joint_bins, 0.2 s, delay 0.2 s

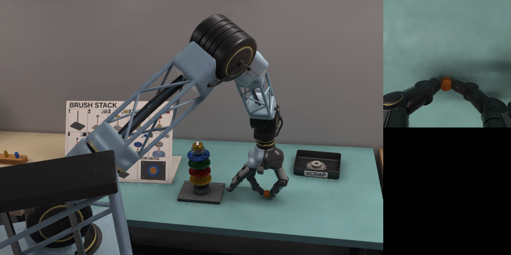R joints 78 53 29 97 -38 40 -87, 435 -595 34, 0 -1 -100, 52 85 -1, 15, tips 0 -22 175, 30 117 163, 0 17 177, -30 117 164. Torso joints 553. Camera -808 -192 975, 88 -12 -47, -18 -98 -8

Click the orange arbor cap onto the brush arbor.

131 115 134 130 136 138 125 1 128 128 128 128 124 130 128 128 128 128 126 129 128
